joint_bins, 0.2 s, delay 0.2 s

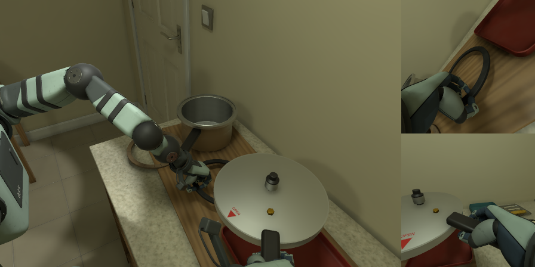R joints 169 84 30 100 50 -5 -25, 537 -420 241, 40 60 -70, 85 -53 4, 6, tips 13 29 103, 18 55 105, 4 39 101, -10 47 103. L joints 113 -17 59 66 63 -3 1, 553 -92 62, -9 -1 -100, -99 -10 9, 4, tips 14 -28 90, 15 -50 92, 6 -37 53, -8 -36 47. Torso joints 689. Base. Camera 324 -600 712, 33 71 -62, 90 -43 0

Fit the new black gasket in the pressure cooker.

128 128 128 128 128 128 128 0 128 128 128 128 128 128 128 128 128 128 128 128 148 129 134 127 136 117 123 0 128 128 128 128 128 128 128 128 128 128 128 128 128 128 128 128
